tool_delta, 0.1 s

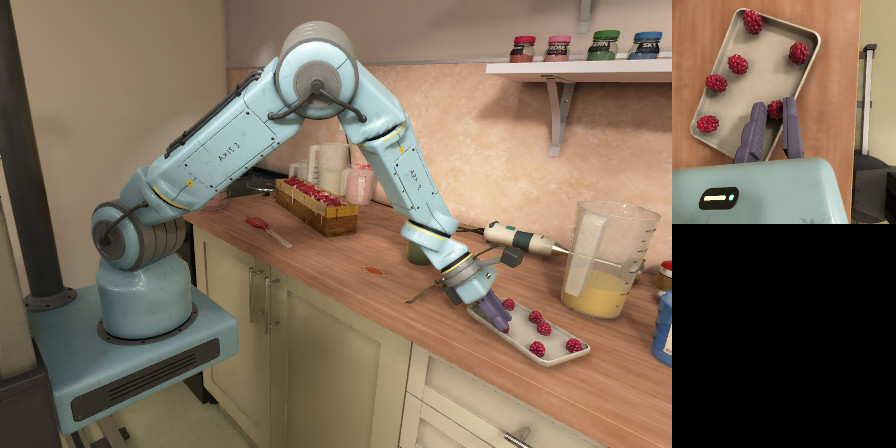R 291 332 546, 61 68 -40, -54 0 -84, 20. Base. Camera 1269, 2 31 95, 100 -5 0

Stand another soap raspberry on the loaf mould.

R510500490500500500495 B500500500
